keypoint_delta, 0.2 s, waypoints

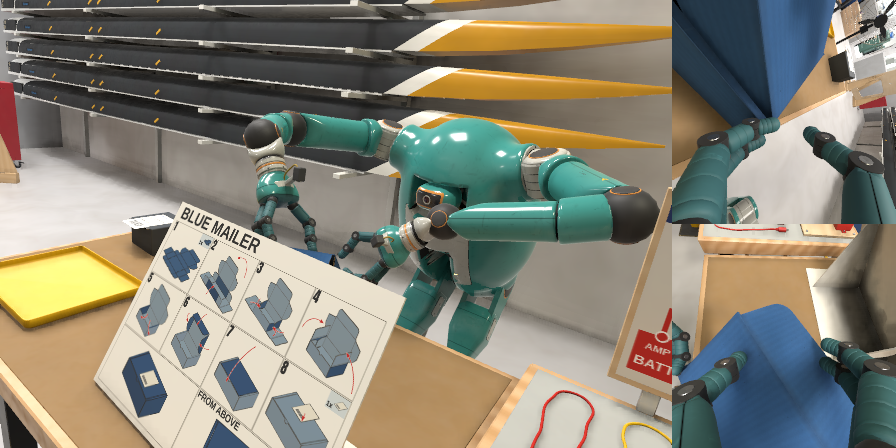R -51 293 778, 36 77 -52, -69 -16 -71, 80, tips 0 -50 145, 12 48 147, -12 47 147. L 64 374 909, -74 60 29, -32 -70 64, 33, tips 0 30 146, 12 -12 141, -12 -28 147. Base. Camera 465, 3 29 96, 99 -10 0

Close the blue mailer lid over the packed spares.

R498502498503500504497499497t500500500i500500500m500500500 L497518494490481521518530478t500500499i500441502m500489502 B500500500
